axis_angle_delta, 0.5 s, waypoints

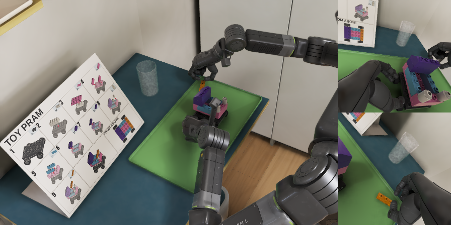R 583 -189 34, 5 1 -100, 92 39 5, 4, tips 17 33 106, 18 61 108, 6 43 74, -9 40 66, -21 39 59. L 466 -3 41, 9 -77 -64, -97 -20 11, 44, tips 16 -17 124, 24 -77 125, 7 -77 125, -10 -40 66, -21 -39 59. Base. Camera -26 767 1034, 44 -54 -71, -82 -57 -8

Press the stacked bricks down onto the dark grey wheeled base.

right position: 0.1 0.1 -2.1; rotation: 0.35 0.22 -0.91 0.3; gripper: 0.4; thumb: 0.0 0.0 0.0; index: 0.1 0.0 0.0; middle: 0.0 0.0 0.0; ring: 0.0 0.0 0.0; little: 0.0 0.0 0.0
left position: 0.0 0.0 -0.4; rotation: 0.89 -0.34 0.30 0.4; gripper: 4.4; thumb: -0.6 -0.1 0.0; index: 0.0 0.0 0.0; ring: 0.0 0.0 -0.1; little: 0.0 0.0 0.0
base: 0.0 0.0 0.0
